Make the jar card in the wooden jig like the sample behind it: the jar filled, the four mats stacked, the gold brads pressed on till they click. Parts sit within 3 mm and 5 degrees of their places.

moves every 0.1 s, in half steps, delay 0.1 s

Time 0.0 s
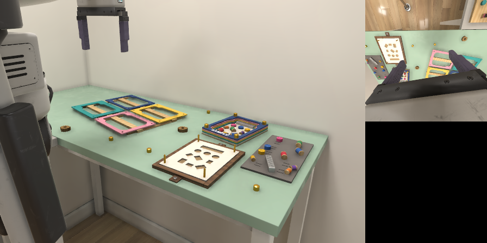C520 R447521442501600500408500538110e369506424

hold
B505497505
B516491517
B531483531
B542478542
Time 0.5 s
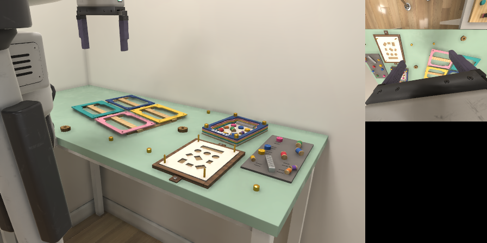C520 R447521446501600500407501536110e370506425

B544477544
B537481537
B523488523
hold
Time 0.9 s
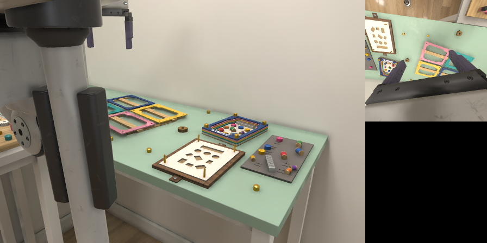C520 R446521463500600500403500525110e371506433

hold
hold
hold
hold
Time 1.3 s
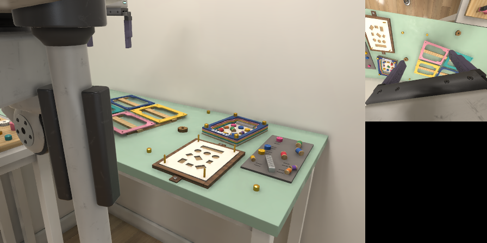C520 R445521463501600500403501524110e371506434

hold
hold
R513506495500500500460
R528516490500500500460
R549528480500498500460
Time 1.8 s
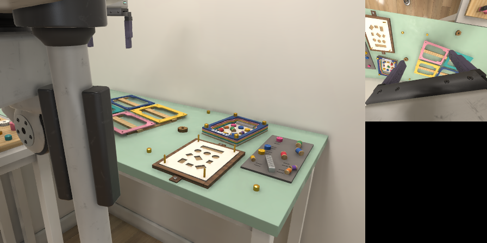C520 R446522463501600500403501524110e371506434

R568536473
R589548462500498500460e541476524
R603556459500496500460e556484543
R610560457500496500460e570498562
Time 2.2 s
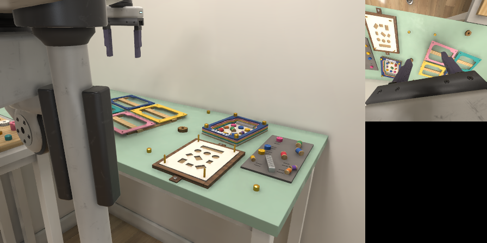C520 R456527459500600500403500523075e376503438

R613560457499496499472e585518581
R611560456500496497500e600532589
R613560454501496499500e609532582
R613560454501496499500e618532573
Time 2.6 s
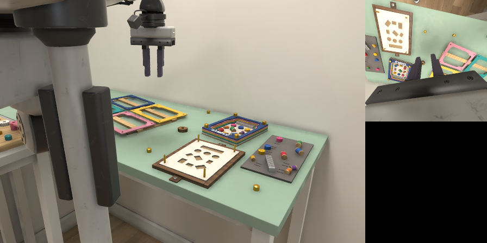C520 R478539450500600500402500521025e393505452

R613560454499496499500e621526557
R611558456499496499500e628534550
R613560457e629526534
R614560456499496499500e624516519
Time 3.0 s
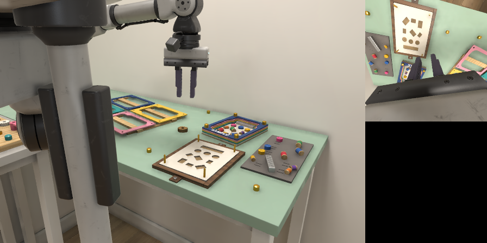C520 R503553439500600500402500518025e418511465

R614560456e627526513
R613558457501496499500e631544509
R613560457501496499500
R614560456
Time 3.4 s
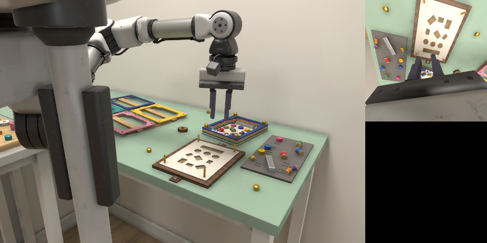C520 R526565430499600500401499515025e444517468

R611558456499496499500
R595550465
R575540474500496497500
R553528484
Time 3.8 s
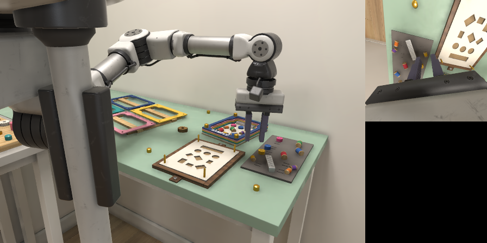C520 R547577421499600500401499513025e467522463

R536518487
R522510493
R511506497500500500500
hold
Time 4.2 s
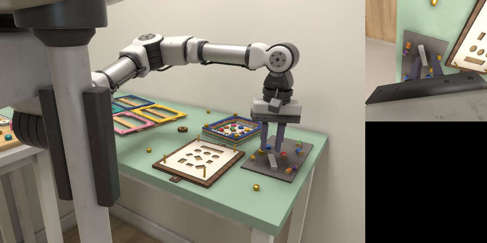C520 R555581418500600500401500512025e474524460

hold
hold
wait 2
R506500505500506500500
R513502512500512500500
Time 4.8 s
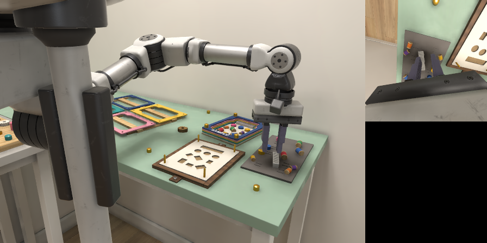C520 R556581418500600500401500512025e475524460

R522510520500518500500
R525518526500522500500
R521524519500518500500
R512528511500512500500
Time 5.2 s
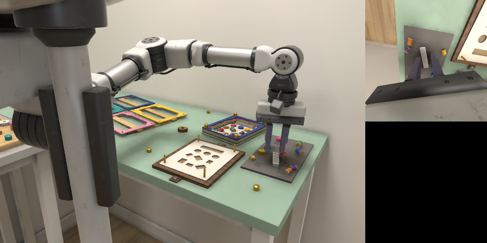C520 R559582421500600500402500521025e477527460

R504528504
R501526501
R500518500
R500512500
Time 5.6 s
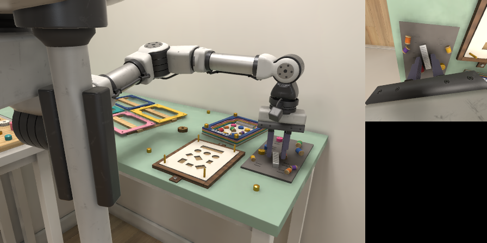C520 R561588423500600500404500528025e478530460

hold
hold
hold
R500500500500500500483
hold
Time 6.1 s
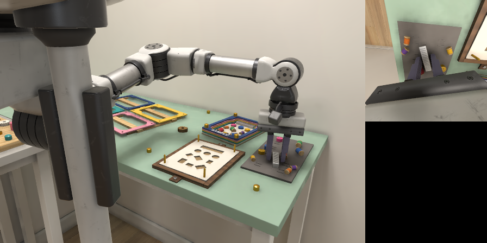C520 R561590423500600500404500528025e478531460

hold
hold
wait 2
R500498500
R500486500
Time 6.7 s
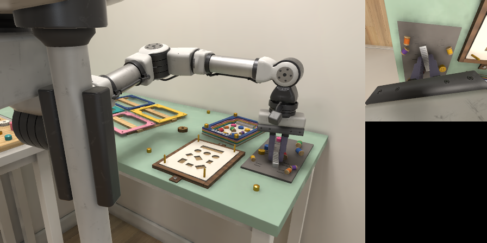C520 R561590423500600500404500528015e478531460

R496470502499496499500
R480456506500482497500
R460452514498464496500
R433464525497442494500
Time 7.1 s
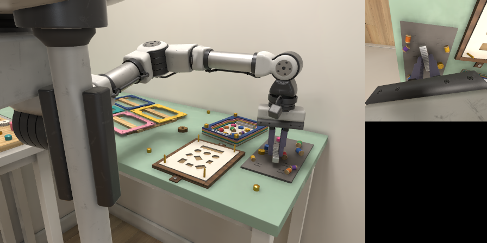C520 R559585424501600500403501523015e476528461

R415480530497426492500
R405494535500418489500
R405498535501416487500
R405500538501416487500e383484517
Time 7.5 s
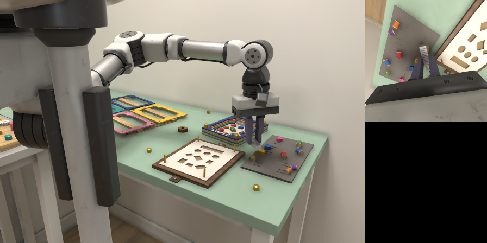C520 R544580429507600500403507477015e457522467

R407502536501418490500e395508517
R419508532501428493500e414510511
R437514524503444497500e438500503
R461518516501464499500
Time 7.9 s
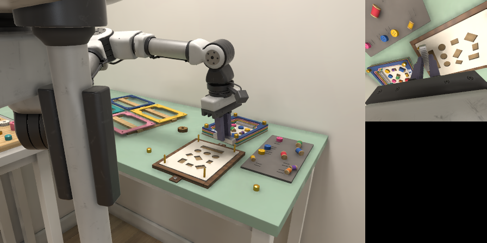C520 R526580437513599507430514430015e435521470

R476522508500480500500
R490518505500492500500
R496512502
hold
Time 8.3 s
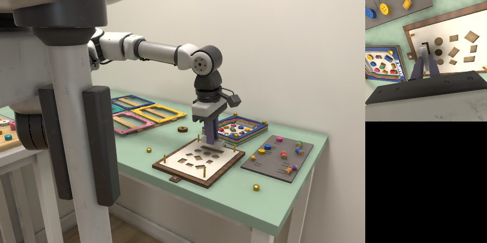C520 R520584439513599510444515419015e430521470

hold
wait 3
R501510499
R501518499500498500500
R501520499
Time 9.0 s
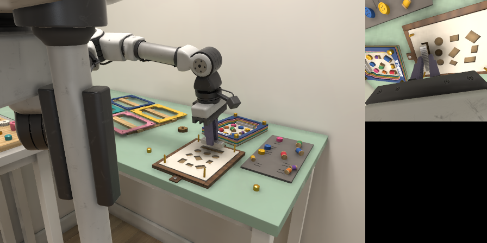C520 R520585439513599510444516419015e430522470

R500512500
R497506500
R494504500499500501500
R496504499493500507500
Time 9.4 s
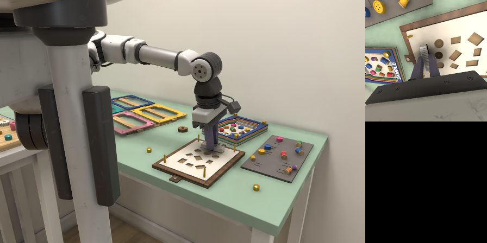C520 R520588439513599510445516418015e430523471

R500506500489500515500
R503506503487500518500
R503506503485500516500
R503504500491500510500
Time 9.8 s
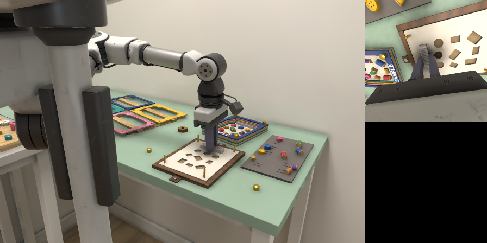C520 R520589439506600505444508418015e433524471

hold
R500500500
hold
hold
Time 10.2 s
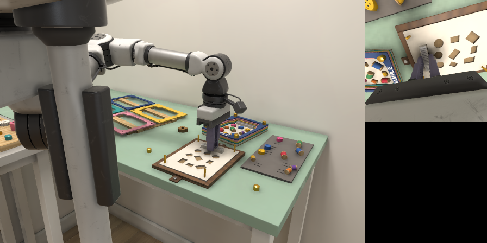C520 R520590439500600500444500417015e435525471

R500500500500500500511
hold
hold
hold
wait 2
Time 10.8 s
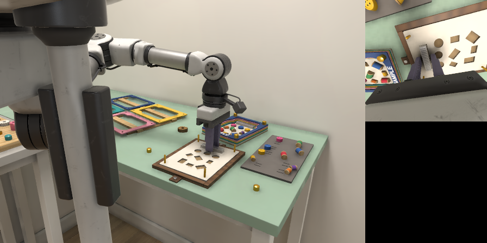C520 R520590439500600500444500417026e435525471

R501492499
R501478499
R515466492500490500500
R540464480500472500500
R568474465500452500500
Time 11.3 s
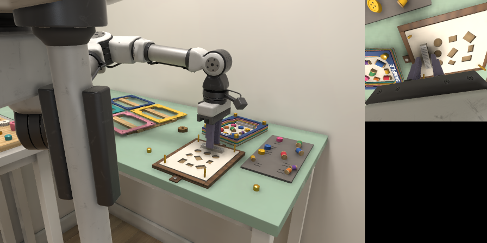C520 R521586439500600500445500416026e436523471

R592486454500436500500e603492483
R593496452500434500500e607516484
R582502458500444500500
R558506469500458500500
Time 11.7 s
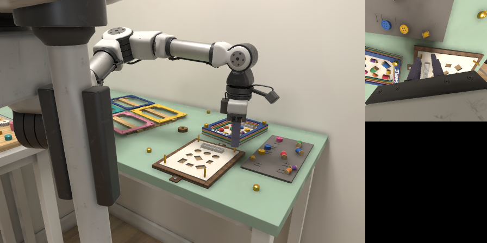C520 R537582430500600500481500402026e454521468

R540508480500470500500
R524510489500482500500
R510510495
R501506499
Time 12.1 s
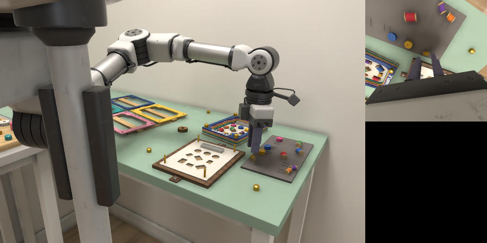C520 R546584425499600500504500400026e464521464

R500502500
hold
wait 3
R500512500500504500500
R501522501500510500500
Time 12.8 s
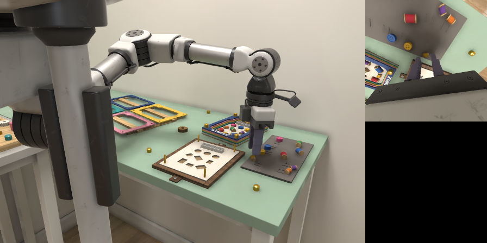C520 R546584425500600500505500400026e465522464

R501526501
R501522501
R500516500
R500510500
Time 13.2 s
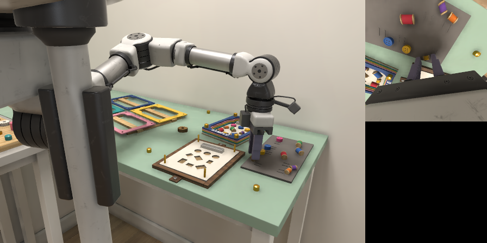C520 R547589425499600500500500400026e465524465

R500504500
R500502500
hold
hold
hold
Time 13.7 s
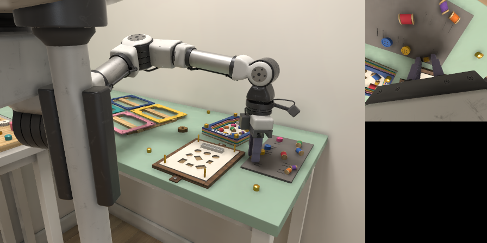C520 R547590425500600500500500400026e465525465

R500500500499500499483
hold
hold
hold
hold
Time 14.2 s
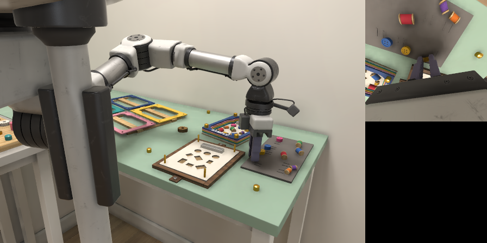C520 R547590426500600499500499400016e465525465

hold
R499492499
R499480499
R486468498503492500500
R467460494504478501500
R443462488504462501500e459478506
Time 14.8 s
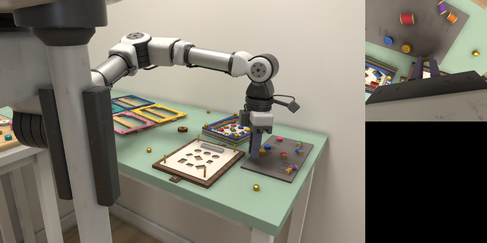C520 R546587425500600500502500400016e464523465

R420470483507448501500e448488512
R404484480510440504500e447502516
R400492479512436505500e451498512
R399500477510436507500e451488506
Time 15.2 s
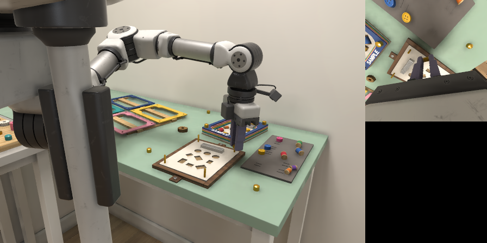C520 R534581423500600504529504404016e454519467

R397504479509434508500e452494508
R407510480506440508500e459512512
R424514482503450506500e464512510
R447518487502466504500
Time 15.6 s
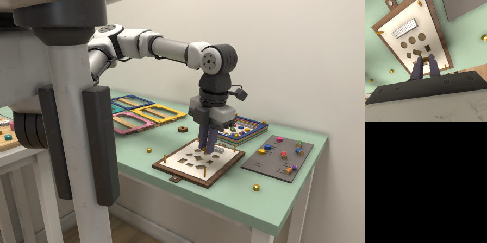C520 R511581418492599509570512430016e445519469

R466518490501478501500
R483518495
R493512499500496500500
R500506500
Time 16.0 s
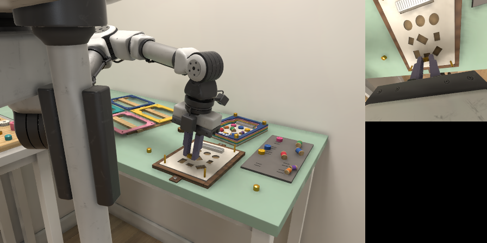C520 R503585416489599508581514443016e440520469

R500502500
hold
hold
hold
hold
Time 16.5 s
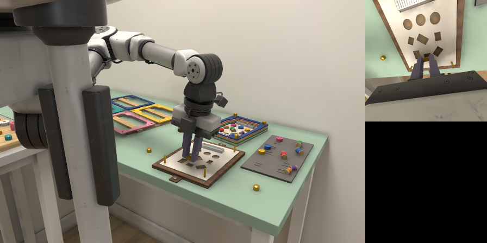C520 R503586416489599508582514444016e440520469

R500510500
R499520499
R500520497
R501512499
R503506500
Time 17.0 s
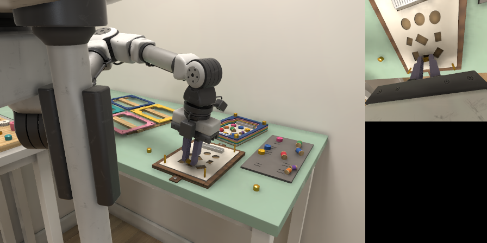C520 R503588416489599508582514444016e441521470

R503504500499498499500
R501504499495498493500
R500504500491500486500
R497504500488500484500
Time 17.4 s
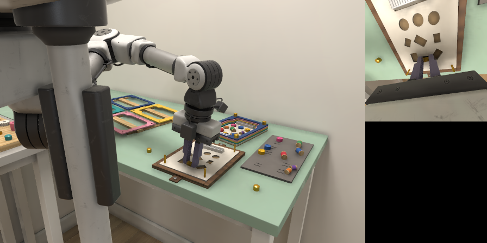C520 R504589416489599507582513444016e440522470

R499504501489500485500
R499504501494500492500
hold
hold
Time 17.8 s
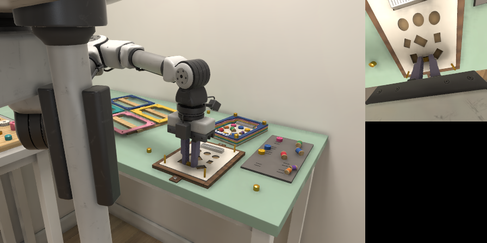C520 R503590416500600500583500444016e432526472

R500502500
hold
R500502500500500500510
R500502500500500500506
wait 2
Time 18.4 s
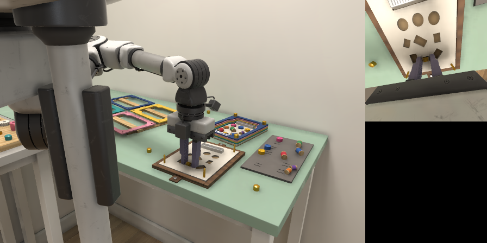C520 R503590416500600500583500444026e432527472

R500494500
R500482500
R516470501500504500500
R541464500500512500500
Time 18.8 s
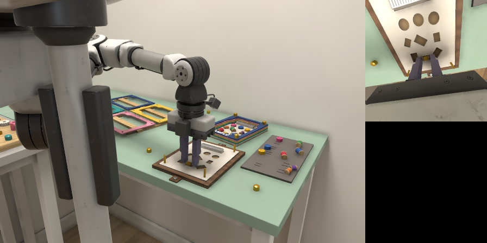C520 R503588416500600500583500444022e432526472

R575468498500522500500
R602478496500530500500e597502492
R616490495500534500500e610512487
R622496495500534500500e614516480
